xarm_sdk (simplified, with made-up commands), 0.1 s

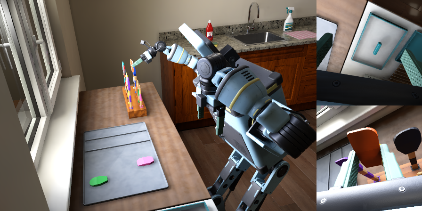R 336 -685 305, 89 -7 -46, -21 -94 -28, 35. L 353 238 386, 0 0 -100, 0 100 0, 110. Base. Camera 810 948 903, -32 -83 -47, -92 38 -6
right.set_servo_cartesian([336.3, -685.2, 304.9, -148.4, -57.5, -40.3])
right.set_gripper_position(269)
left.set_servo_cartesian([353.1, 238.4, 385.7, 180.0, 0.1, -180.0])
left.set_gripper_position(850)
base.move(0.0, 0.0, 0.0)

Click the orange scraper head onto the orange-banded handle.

right.set_servo_cartesian([301.6, -725.4, 282.3, -171.2, -65.1, -19.2])
right.set_gripper_position(193)
left.set_servo_cartesian([353.3, 238.4, 385.4, 179.9, 0.0, -180.0])
